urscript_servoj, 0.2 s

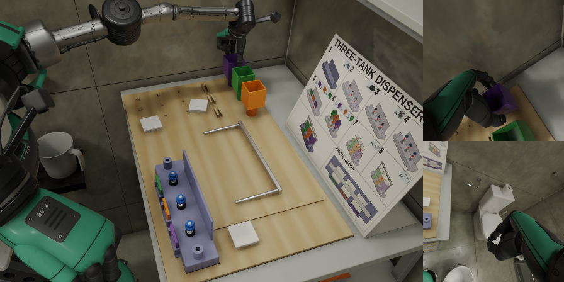R joints 133 91 -73 139 94 -113 68, 313 -318 322, 0 1 -100, 90 -44 -1, 0, tips 15 37 123, 18 48 125, 7 44 68, -10 41 61, -22 40 55. L joints 106 30 -124 29 83 -87 98, 638 502 110, 0 0 -100, 16 -99 0, 68, tips 15 -5 125, 24 -88 125, 6 -88 125, -10 -40 66, -22 -39 60. Torso joints 232. Base. Camera 413 -546 729, 10 73 -68, 99 -14 0
servoj([2.3200, 1.5831, -1.2711, 2.4316, 1.6350, -1.9714, 1.1926]) # right
rq_move(255) # right
set_thumb([0.015, 0.037, 0.123]) # right
set_index([0.018, 0.048, 0.125]) # right
set_middle([0.007, 0.044, 0.068]) # right
set_ring([-0.010, 0.041, 0.061]) # right
set_little([-0.022, 0.040, 0.055]) # right
servoj([1.8587, 0.5169, -2.1617, 0.5094, 1.4433, -1.5163, 1.7153]) # left
rq_move(75) # left
set_thumb([0.015, -0.005, 0.125]) # left
set_index([0.024, -0.088, 0.125]) # left
set_middle([0.006, -0.088, 0.125]) # left
set_ring([-0.010, -0.040, 0.066]) # left
set_little([-0.022, -0.039, 0.060]) # left
set_torso([0.232])
set_base([0.000, 0.000, 0.0000])

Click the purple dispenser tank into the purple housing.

set_thumb([0.016, 0.040, 0.122]) # right
set_index([0.018, 0.050, 0.125]) # right
set_middle([0.007, 0.044, 0.069]) # right
set_little([-0.021, 0.040, 0.055]) # right
servoj([1.8541, 0.5211, -2.1598, 0.5167, 1.4413, -1.5121, 1.7221]) # left
rq_move(74) # left
set_thumb([0.015, -0.005, 0.124]) # left
set_little([-0.021, -0.039, 0.060]) # left
